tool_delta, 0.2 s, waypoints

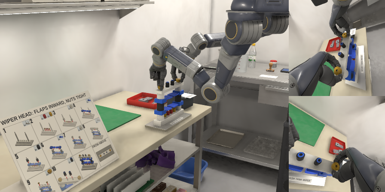R 180 420 1766, -1 100 -1, -66 0 75, 22, tips 14 27 124, 23 65 125, 6 64 125, -10 42 56, -22 42 51. L 81 421 1617, 0 100 -1, 5 0 -100, 22, tips 15 -27 124, 24 -63 125, 6 -64 125, -10 -42 56, -22 -42 51. Base. Camera 1509, 0 28 96, 100 0 0

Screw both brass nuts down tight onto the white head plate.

R501500500499499554485t502512497i499494499m500493497r500502499l500500500 L498500500500500553485t499486496i500506498m500507497r500499500l500500500 B500500500
